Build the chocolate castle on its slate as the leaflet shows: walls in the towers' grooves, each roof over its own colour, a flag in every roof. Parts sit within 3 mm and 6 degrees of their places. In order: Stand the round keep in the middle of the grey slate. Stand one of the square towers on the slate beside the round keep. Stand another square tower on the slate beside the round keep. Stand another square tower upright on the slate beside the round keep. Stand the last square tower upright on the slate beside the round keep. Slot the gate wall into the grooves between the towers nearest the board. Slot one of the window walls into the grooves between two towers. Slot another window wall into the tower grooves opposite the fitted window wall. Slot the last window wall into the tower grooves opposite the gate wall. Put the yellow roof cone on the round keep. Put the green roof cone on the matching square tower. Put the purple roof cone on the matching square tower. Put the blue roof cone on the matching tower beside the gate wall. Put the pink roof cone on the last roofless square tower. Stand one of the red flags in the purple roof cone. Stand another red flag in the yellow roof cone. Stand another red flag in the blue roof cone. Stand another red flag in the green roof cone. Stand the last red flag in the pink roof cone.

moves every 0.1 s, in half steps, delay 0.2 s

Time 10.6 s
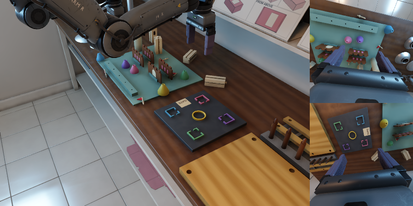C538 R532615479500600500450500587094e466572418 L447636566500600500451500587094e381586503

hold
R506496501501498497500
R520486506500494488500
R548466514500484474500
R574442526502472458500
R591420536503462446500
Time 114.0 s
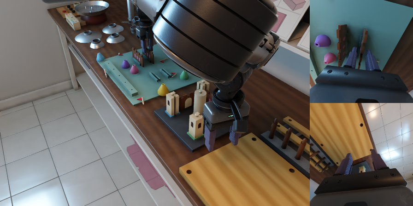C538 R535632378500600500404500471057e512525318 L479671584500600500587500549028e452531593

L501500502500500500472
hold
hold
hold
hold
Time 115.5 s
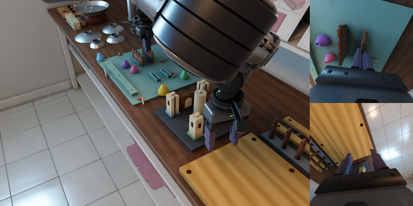C538 R535632378500600500404500471057e512525318 L480668583501600500587500549005e448528594

L525456414500498500500
L531462397
L531466389
L532470388
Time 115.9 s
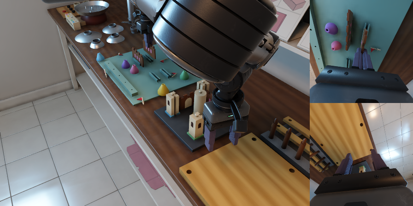C538 R535632378500600500404500471057e512525318 L484657569501600500586499550005e448526594

L531472387
L533474386e581528481
L533476386498498501500
L534476387
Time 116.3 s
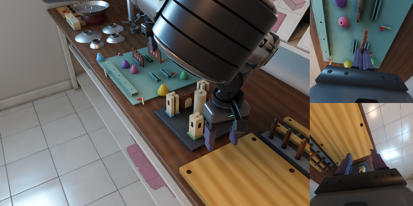C538 R535632378500600500404500471057e512525318 L492649541501600500586499550005e461531592

L530478388
L531480387e612534437
L533480386
L534480387501498502500
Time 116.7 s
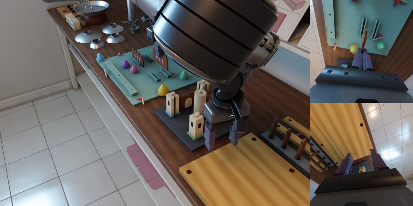C538 R535632378500600500404500471057e512525318 L498645519501600499586500551005e483539581

L531484387
L531486387500498500500e587524396
L532486384e591500386
L532486388e587478381
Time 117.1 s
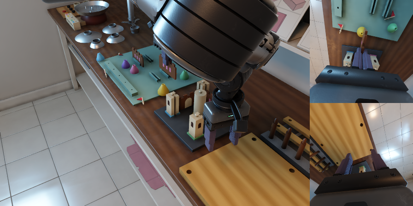C538 R535632378500600500404500471057e512525318 L506641491500600500586500552005e505546560

L533488393e571476385
L528494400e548488395
L524498408e538482401
L521502422e526486416
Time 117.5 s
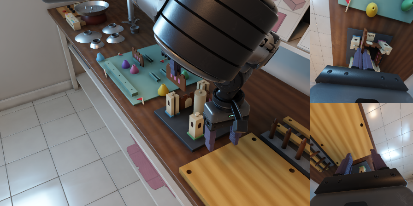C538 R535632378500600500404500471057e512525318 L513639467500600500585500552005e521542535

L521508436e512500435
L512520459e502512458
L505526478
L503522493
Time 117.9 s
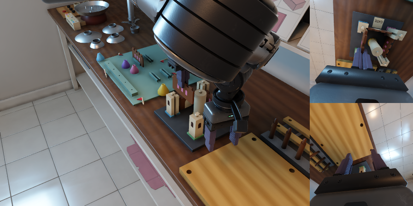C538 R535632378500600500404500471057e512525318 L517641453500600500585500552005e524542520

L502512499
L500506500
L500502500
hold
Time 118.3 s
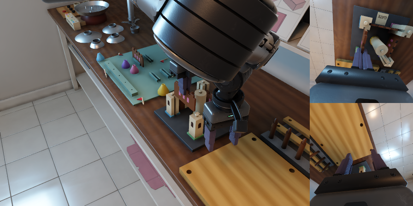C538 R535632378500600500404500471057e512525318 L518644452500600500585500552005e524544519

hold
hold
L500500500500498500500
L498504501
L498510501
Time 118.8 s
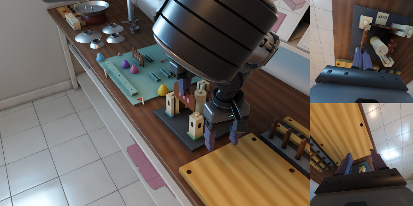C538 R535632378500600500404500471057e512525318 L518644452500600500585500553005e524544519

L501514502
L501514502
L500510500
hold
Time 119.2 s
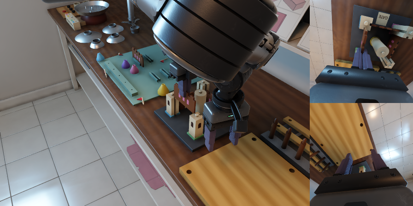C538 R535632378500600500404500471057e512525318 L518647453500600500585500553005e523545519

L500502500
hold
hold
L500510500
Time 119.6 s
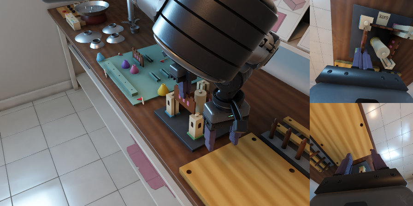C538 R535632378500600500404500471057e512525318 L518648453500600500585500553005e523546519

L500522500
L500538500
L500550500
L500556500e489526486
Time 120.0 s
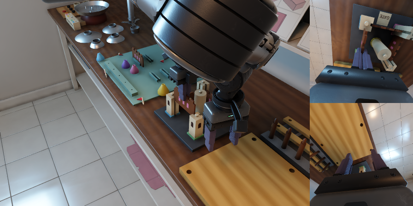C538 R535632378500600500404500471057e512525318 L518654453500600500585500553005e522549518

L500556500e489524483
L502550499
L500542500
L500528500
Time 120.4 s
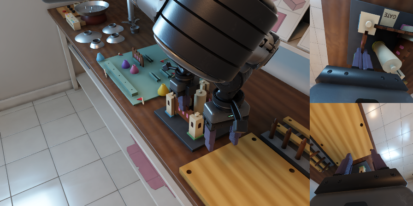C538 R535632378500600500404500471057e512525318 L518665453500600500585500553005e519554515

L500514500
hold
hold
hold
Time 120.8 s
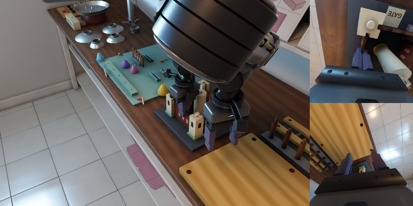C538 R535632378500600500404500471057e512525318 L517669453500600500585500553005e517557514

L502500499500500500523
hold
hold
hold
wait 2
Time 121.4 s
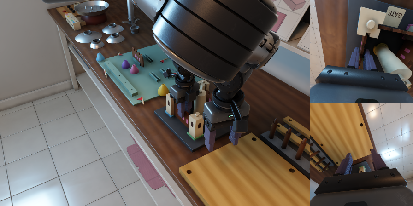C538 R535632378500600500404500471057e512525318 L518669453500600500585500553028e518557514

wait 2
L498490501
L498478501
L500458500
L498442504
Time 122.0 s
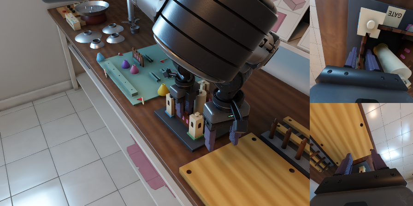C538 R535632378500600500404500471057e512525318 L517667453500600499585500553028e518556515

L493434522e518462531
L482438545e514460551
L471456576e501468575
L460476600e488476596
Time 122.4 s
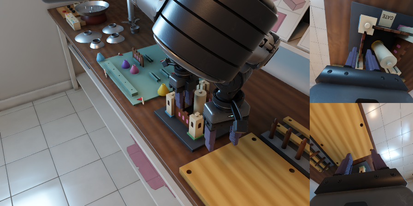C538 R535632378500600500404500471057e512525318 L516653457501600499585500553028e521548522

L453488612e475480605
L451494615501502502500e466480608
L452498617e456478608
L451498615e440480613
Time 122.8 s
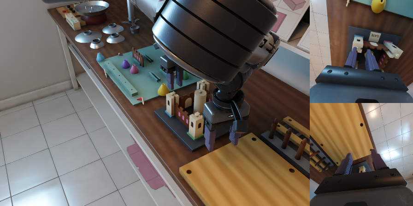C538 R535632378500600500404500471057e512525318 L507649477501600500585500553028e516543545

L453500614e414490621
L453502614500502500500e387496624
L452504617e372488615
L454506616e359480602
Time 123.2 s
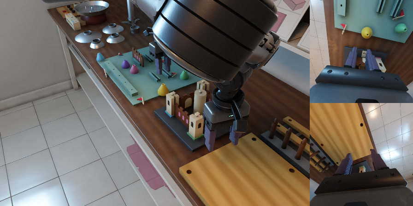C538 R535632378500600500404500471057e512525318 L495649506500600500586500551028e498540571

L454508616e357470584
L451508615500502500500e356464565
L454510616
L454512616
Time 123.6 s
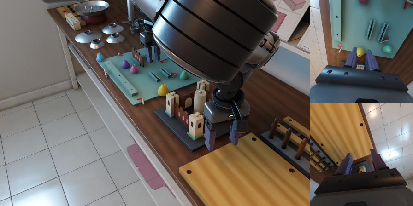C538 R535632378500600500404500471057e512525318 L486650528500600500586500551028e467534590

L454512613
L456514608500502500500
L458516601
L462520592
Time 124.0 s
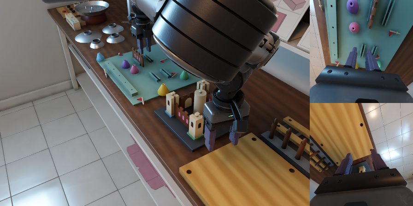C538 R535632378500600500404500471057e512525318 L476653554500600500586501550028e444525594

L468522578
L475524561
L485528539
L491530520
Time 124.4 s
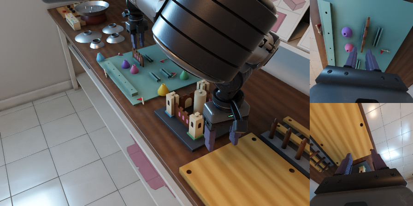C538 R535632378500600500404500471057e512525318 L468657572500600499587501550028e437522594

L497524507
L499514503502500499500
L500506500
hold
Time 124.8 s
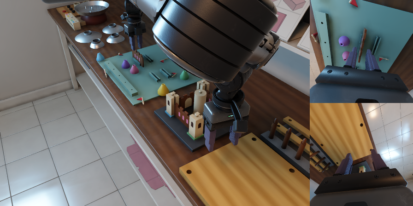C538 R535632378500600500404500471057e512525318 L466663577500600500587500550028e440524594

hold
hold
hold
L502508499
L503518501
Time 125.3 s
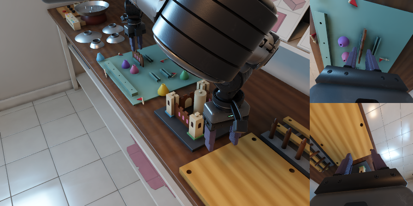C538 R535632378500600500404500471057e512525318 L466664577500600500587500550028e440525594

L502528499500502500500
L502532499e518526495
L502526499e507522496
L499514498e503512498
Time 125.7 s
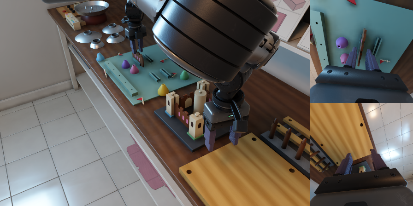C538 R535632378500600500404500471057e512525318 L467669577500600500587500549028e444529594

Le504504499
hold
L500500500
L500500500498500501472
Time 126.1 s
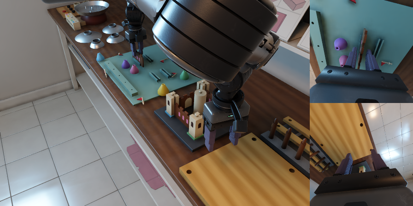C538 R535632378500600500404500471057e512525318 L467671576500600500587500549028e445530593

hold
hold
hold
hold
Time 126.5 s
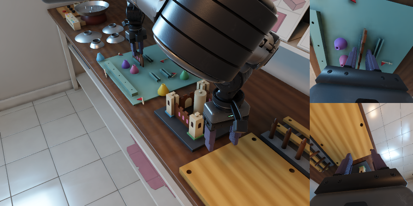C538 R535632378500600500404500471057e512525318 L467671576500600499587501549020e445530593

hold
hold
hold
L500492500
L502480499
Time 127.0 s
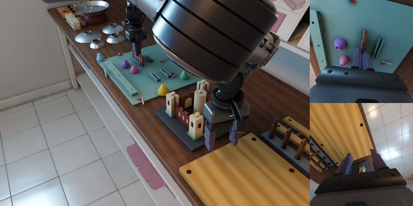C538 R535632378500600500404500471057e512525318 L467671576500600499587501549005e445530593

L508460490
L515444476500502500500
L532446446500510500500
L547454419500520500500
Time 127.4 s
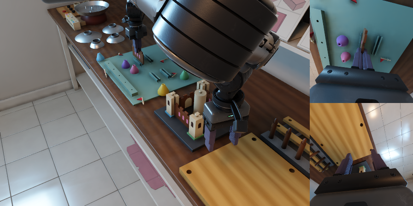C538 R535632378500600500404500471057e512525318 L468663574500600500587500549005e440525594

L557460404500530500500
L557464401500536500500
L559466397500538500500
L561468396500538500500e587532487
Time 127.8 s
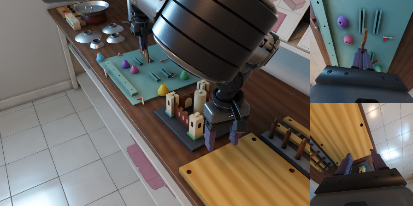C538 R535632378500600500404500471057e512525318 L481652551500600500597500526005e446528594

L561470396500538500500e600534478
L561470396500540500500e608534468
L558474395498540501500e616530455
L560474394500538500500
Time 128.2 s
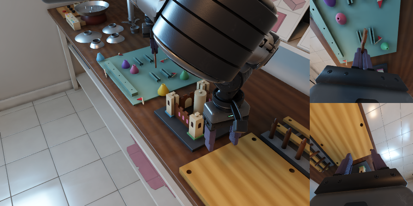C538 R535632378500600500404500471057e512525318 L495645528500600500600500496005e467535589

L561474396500538500500
L560474394500540500500
L561476396500540500500
L561478396500538500500
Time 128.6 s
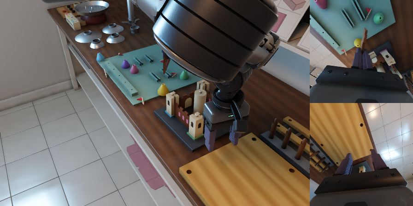C538 R535632378500600500404500471057e512525318 L507641508500600500595500470005e493541575

L562478393500538500500e591496402
L562480393500540500500e592472392
L563480395500540500500e579468391
L561482396499538498500e560478394
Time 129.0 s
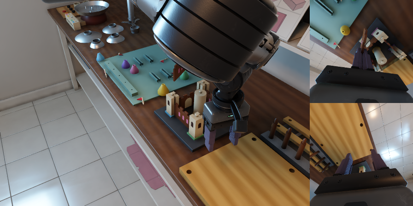C538 R535632378500600500404500471057e512525318 L522635482500600500580500439005e514539553

L556486399499536498500
L555488405500534500500
L553492413500528500500
L547496422499522498500
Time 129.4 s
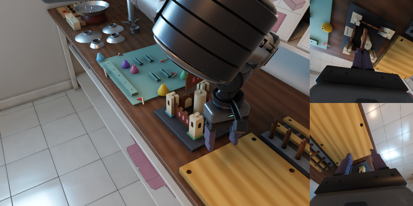C538 R535632378500600500404500471057e512526318 L533633463500600500563500422005e525536530

L537504433499514498500
L532514446499506498500
L518528469500502500500
L506538491
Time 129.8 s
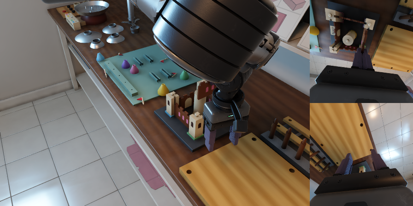C538 R535632378500600500404500471057e512526318 L542634448500600499553500415005e527536513

L502540499
L500534500499500498500
L500522500
L500514500
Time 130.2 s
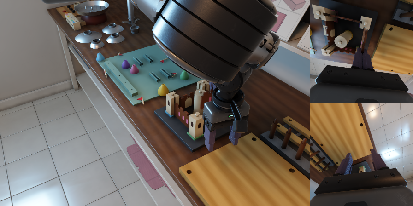C538 R535632378500600500404500471057e512526318 L543643446500600499553499415005e525540510

L500506500
hold
hold
hold
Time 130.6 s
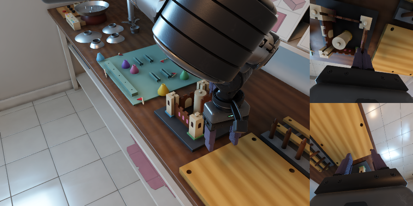C538 R535632378500600500404500471057e512526318 L543644446500600499553499415005e525541510

hold
L500502500
L500504500501500502500
L500510500
L500516500
L498516501
L500510500
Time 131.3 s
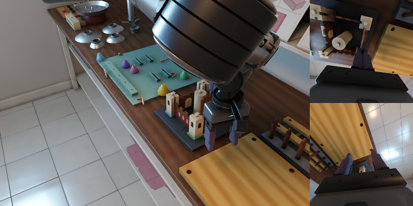C538 R535632378500600500404500471057e512526318 L543646446499600500553500415005e525543508

L500506500
hold
hold
hold
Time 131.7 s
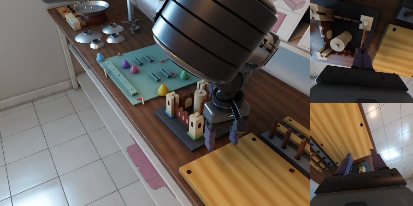C538 R535632378500600500404500471057e512526318 L543648446499600500553500415005e524544508

L501508502
L501522502
L500538500
L499550498
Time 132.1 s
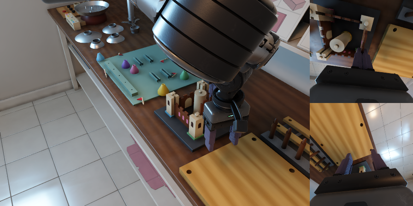C538 R535632378500600500404500471057e512526318 L543650447499600500553500415005e524545508

L499558498
L500558500
L500550500
L500542500
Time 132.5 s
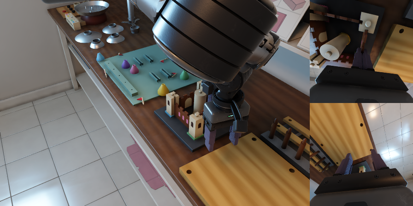C538 R535632378500600500404500471057e512526318 L543662446499600500553500415005e520552503

L500528500
L500512500
L502504499
hold
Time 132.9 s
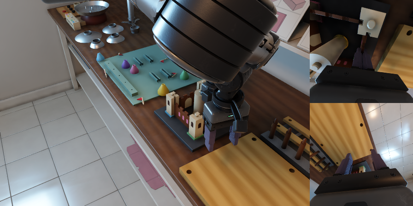C538 R535632378500600500404500471057e512526318 L543669446499600500553500415005e518555500

L500500500
hold
L500500500500500500523
hold
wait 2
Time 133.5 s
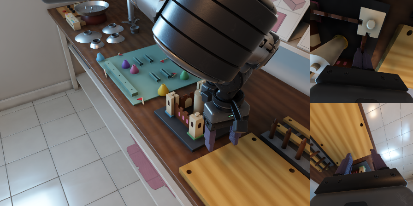C538 R535632378500600500404500471057e512526318 L543669446500600500553500415005e518555500

hold
hold
hold
hold
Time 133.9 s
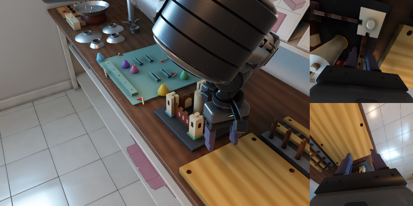C538 R535632378500600500404500471057e512526318 L543669446500600500553500415028e518555500

L500490500
L501478502500500500540e510482508
L501460502500500500540e517472515
L500442500500500500540
L500426500500500500540
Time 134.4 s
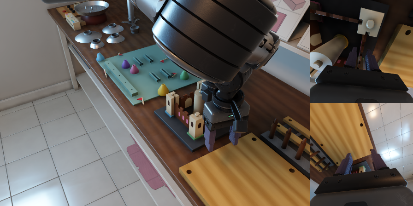C538 R535632378500600500404500471057e512525318 L543665447500600500553500415028e520552502

L498418504500500500540
L481426526501500502539
L463444553
L445472577
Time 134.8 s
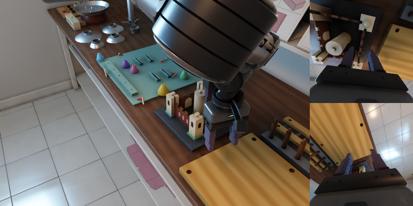C538 R535632377500600500404500471057e512525318 L541647448500600500553500415065e524543511

L435494590500500500500e489490600
L428508599
L427514600500500500500
L426522598
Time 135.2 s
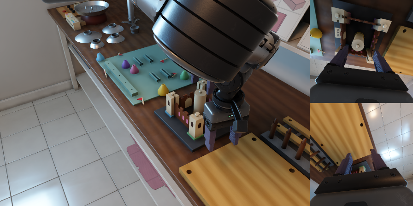C538 R535632378500600500404500471057e512525318 L530643465500600500553500415076e522540532

L427528597
L431534595500500500500e451504587
L435538590
L440542580
